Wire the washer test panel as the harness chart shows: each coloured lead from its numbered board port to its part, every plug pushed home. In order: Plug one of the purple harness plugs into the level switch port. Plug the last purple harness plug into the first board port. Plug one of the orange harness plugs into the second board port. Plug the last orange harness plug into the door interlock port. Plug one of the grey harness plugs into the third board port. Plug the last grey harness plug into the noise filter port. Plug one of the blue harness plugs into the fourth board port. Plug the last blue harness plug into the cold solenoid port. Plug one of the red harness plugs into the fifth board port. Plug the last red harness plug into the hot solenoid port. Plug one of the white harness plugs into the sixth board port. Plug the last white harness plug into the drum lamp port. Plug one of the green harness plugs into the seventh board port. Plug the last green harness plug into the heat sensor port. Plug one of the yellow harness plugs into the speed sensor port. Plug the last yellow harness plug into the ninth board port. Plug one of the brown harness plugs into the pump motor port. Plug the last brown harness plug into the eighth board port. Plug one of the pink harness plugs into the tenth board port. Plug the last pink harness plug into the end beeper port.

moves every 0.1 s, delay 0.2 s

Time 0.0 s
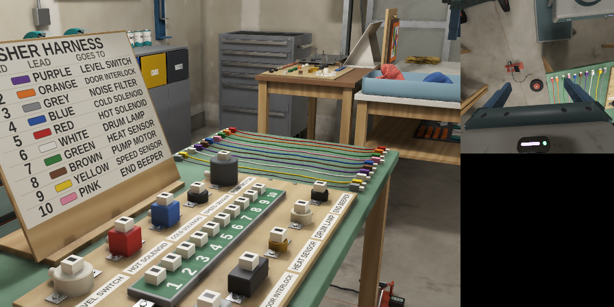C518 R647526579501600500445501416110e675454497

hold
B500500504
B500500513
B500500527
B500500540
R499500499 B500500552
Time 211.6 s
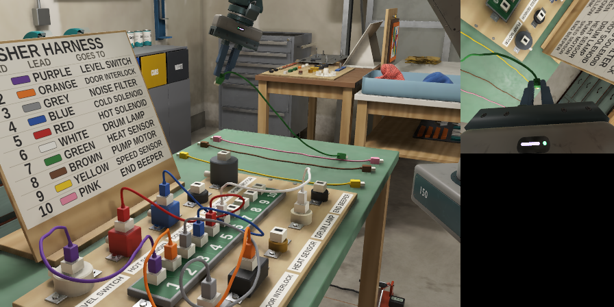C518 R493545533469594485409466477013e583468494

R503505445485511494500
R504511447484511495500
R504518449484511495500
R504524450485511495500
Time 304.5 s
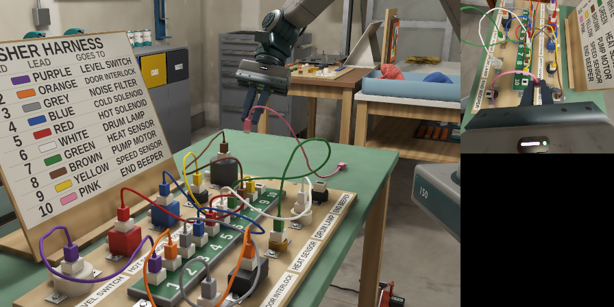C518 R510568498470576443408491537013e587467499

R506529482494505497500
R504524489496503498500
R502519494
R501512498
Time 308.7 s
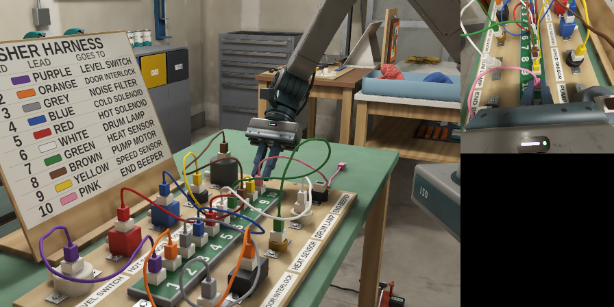C518 R514592492469572438410500545013e576476506

hold
R500501500
R500500500
R501498501
R502494503
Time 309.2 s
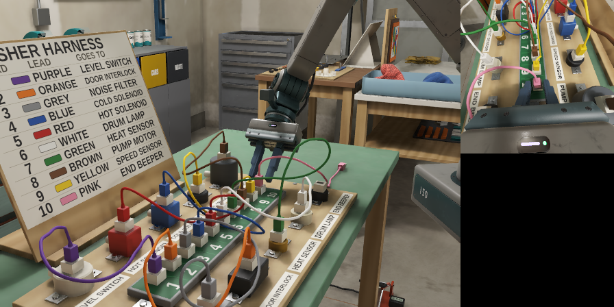C518 R514592491469572438410500545026e576477506

R503488507
R505482510
R507476514
R509472519501500499500
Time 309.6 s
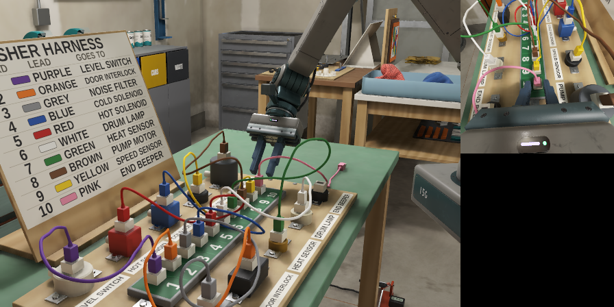C518 R515587494469572438411500545026e579474505

R511470526503500499500
R513470532505499498500
R516471537508498497500
R517475541511498496500
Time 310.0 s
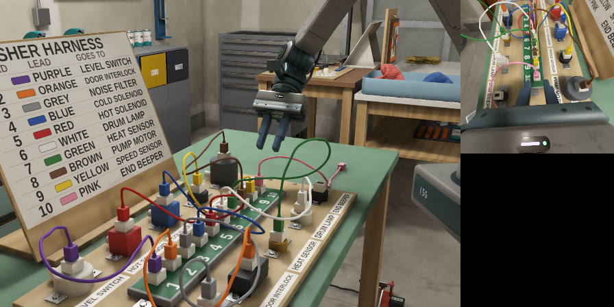C518 R520575505470575441410499544026e587468503

R519481541513499495500
R520488540514499494500
R521495534516498493500
R522501528517497493500
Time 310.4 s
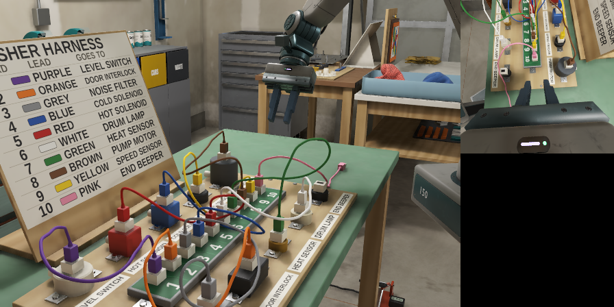C518 R528567522477586455410498542026e594464501

R523508520518497493500
R525514514518498493500
R525517510518498493500
R525517508519497492500
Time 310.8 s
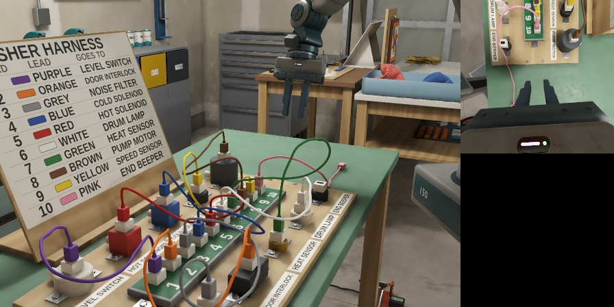C518 R538569532487597478408496539026e598461496

R525517507519497492500
R526518507519498492500
R526518508518498492500
R525517508518498492500
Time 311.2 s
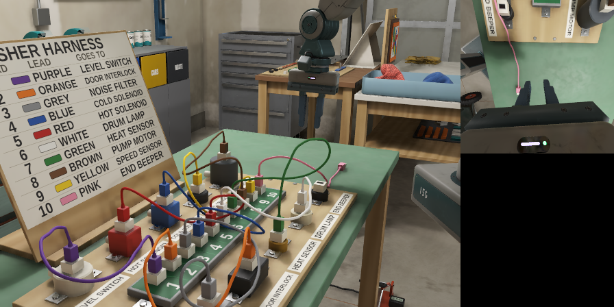C518 R549577535498600504406496534026e601460491

R525516508519498492500
R525515507519497493500
R524515506517498493500
R521513506516498493500
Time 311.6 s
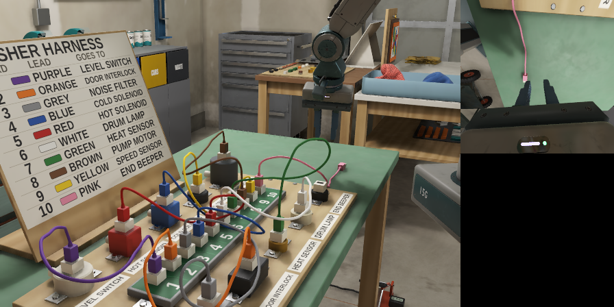C518 R559583539507595531405498530026e598460484

R517510506513498494500
R514508504510499496500
R510505503507500497500
R506503502505500498500
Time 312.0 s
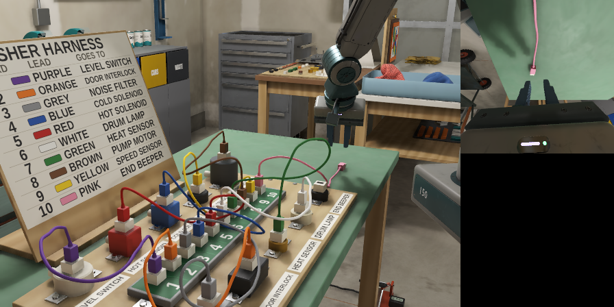C518 R566588541513586548404499527026e589464474

hold
hold
hold
R500502501501501499500
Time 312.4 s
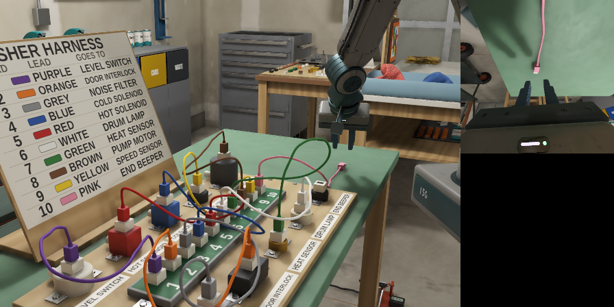C518 R568589541515584552404500527026e586466470

R501505502503504499500
R502509503507508497500
R502512505509511496500
R502514505509512496500
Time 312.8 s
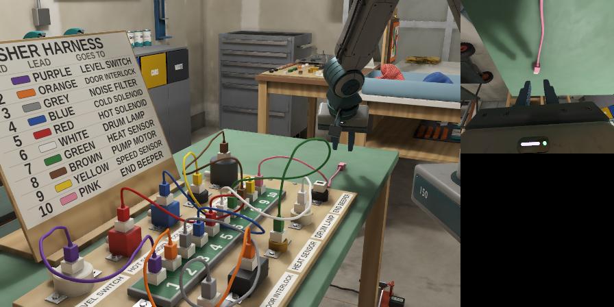C518 R569591542520581555406500533026e580470466

R503515505508511496500
R503516503506508497500
R501517501504504499500
R500515501501502500500
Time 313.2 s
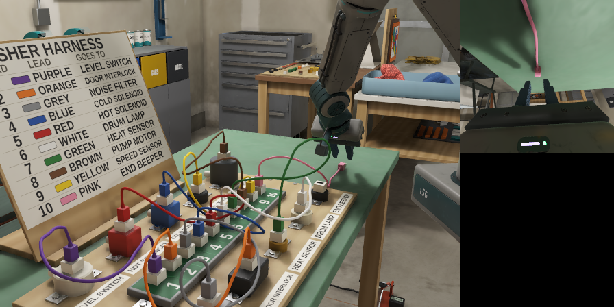C518 R569597544533573560412501547026e566483461

R500512500
R501507500500500500500
R500503500
hold
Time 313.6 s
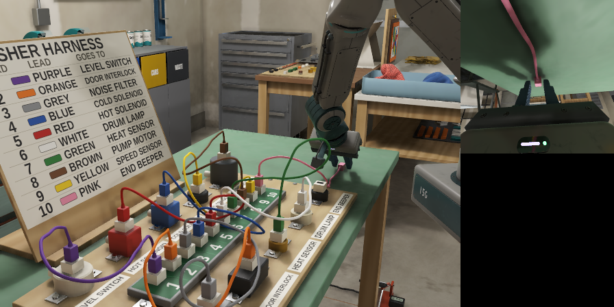C518 R569602544534572561413500549026e561488460

hold
R500500500500500500474
hold
hold
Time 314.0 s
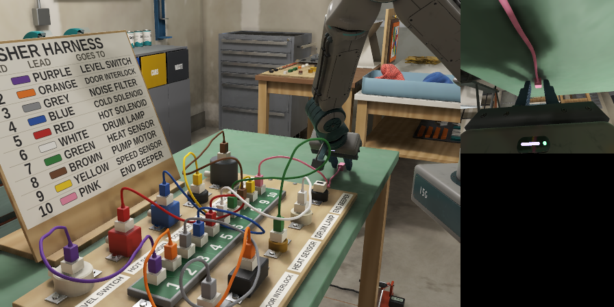C518 R569602544534572561413500549013e561488460

hold
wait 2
R500498500
R500495500
R500490500
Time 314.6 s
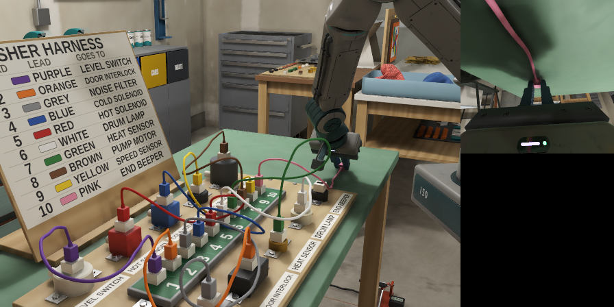C518 R569602544534572561413500549013e561488459

R500485500499500500500
R500480498498500501500
R498478495496500502500
R496476491494500503500
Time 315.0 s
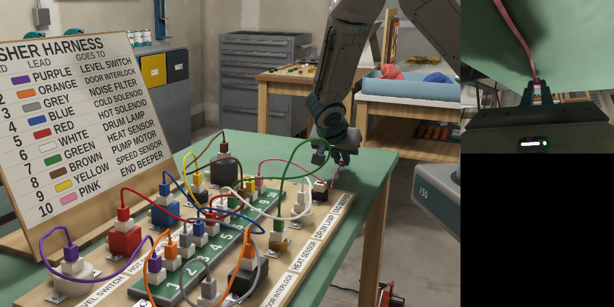C518 R569597544534573560413500548013e567482461

R494476488491500505500
R493478484488500507500
R492480481485499508500
R490481479483499508500
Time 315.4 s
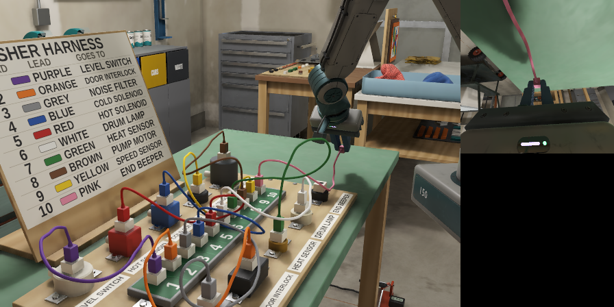C518 R567587540529580552412500548013e584468468

R489481478483500509500
R489481477483500509500
R490481477482499509500
R490480477482499510500
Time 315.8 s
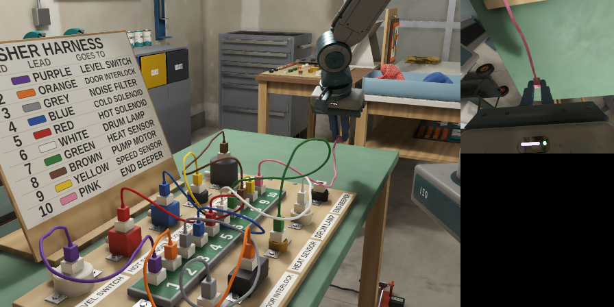C518 R563579531518593531412500548013e603458479

R489480477482500510500
R489480476482500509500
R489480476482499509500
R489482477482499510500
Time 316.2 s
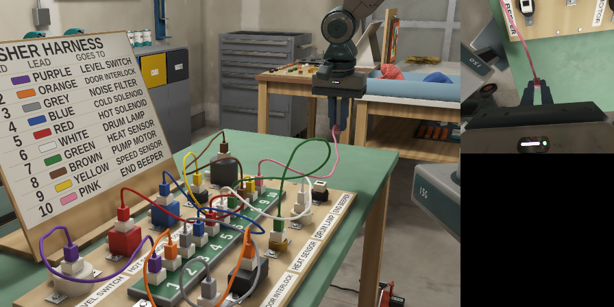C518 R559571521504600506411501546013e616455483

R490486477482500510500
R489492476482500509500
R488497476482500509500
R489504475482500509500
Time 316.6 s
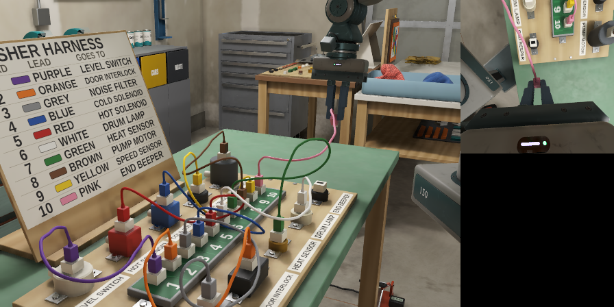C518 R555564511490598480411500545013e621455485

R489509476482500509500
R488513476483499509500
R488516476483499509500
R490518478484500509500
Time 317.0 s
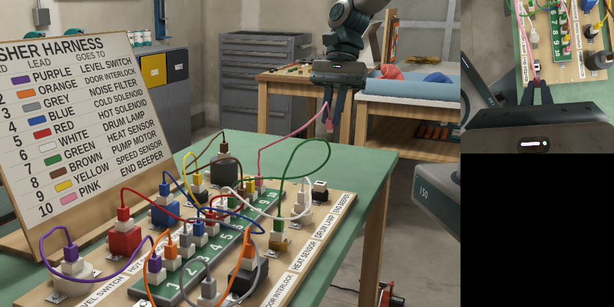C518 R550566500479587456411501545013e612456485

R491519482486500508500
R493520486490500506500
R495520489492500504500
R498518493495500503500
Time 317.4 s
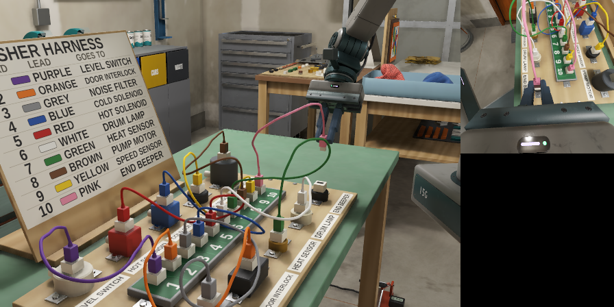C518 R546574491470573438410500544013e596461488

R499515497497500502500
R500511499
R500507499
hold
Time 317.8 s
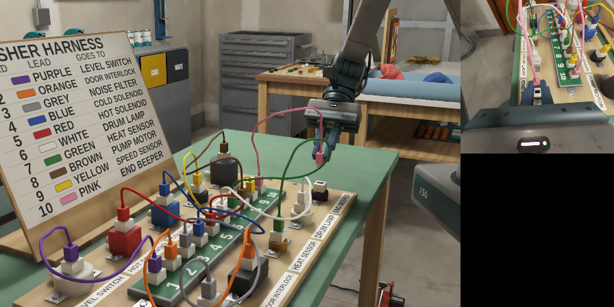C518 R545581489467567433410499544013e587466491

hold
hold
hold
hold
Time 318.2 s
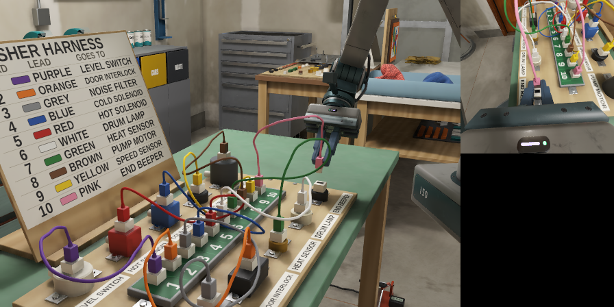C518 R545582489467567434410499544013e587466491

R501504502500501499500
R503508503499501499500
R503510504
R502510503
R501509501
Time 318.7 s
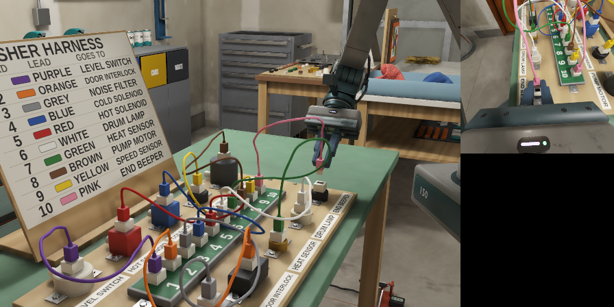C518 R546584489467567433411500545013e584468493

R501507500
R500507500
R500506500
R500504500
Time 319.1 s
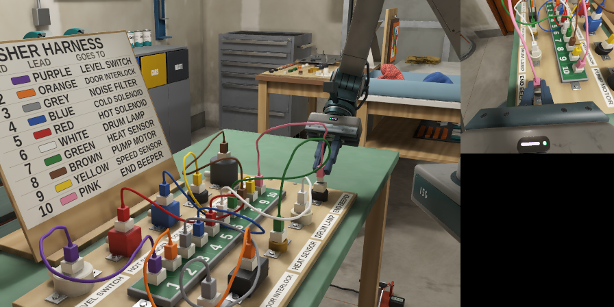C518 R546588490467567433410500545013e580470494

R500502500
R500502500
hold
R500502500
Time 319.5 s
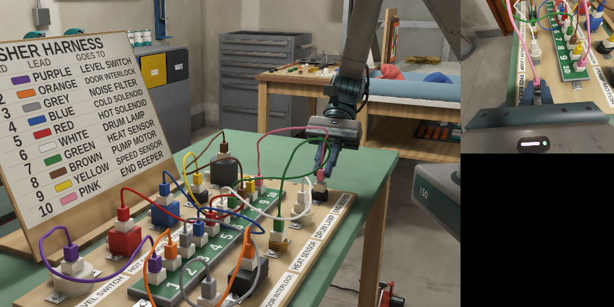C518 R546589490467566433410500545013e580471494

R500506499501500499500
R499510498
R499511498502500499500
R499512497
hold
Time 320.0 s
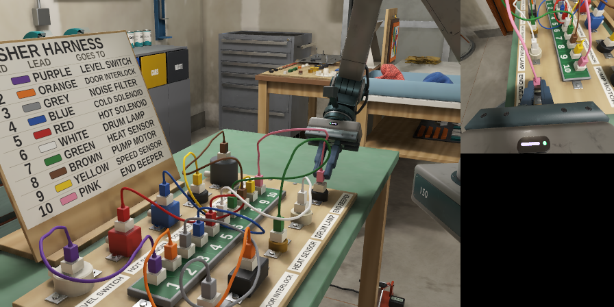C518 R546591490467567433411500545013e578472495

hold
hold
hold
R499505499501500499500
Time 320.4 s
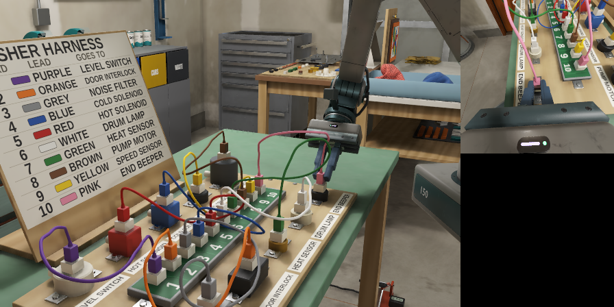C518 R546591490466566433411500545013e578472495

R500500500
R500498500500500499500
R500497500
hold
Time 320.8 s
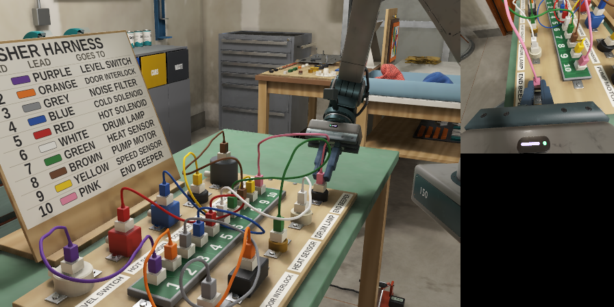C518 R546591490467567434411500545013e579472495

hold
R500502499
R500506499500500500500
R499507499
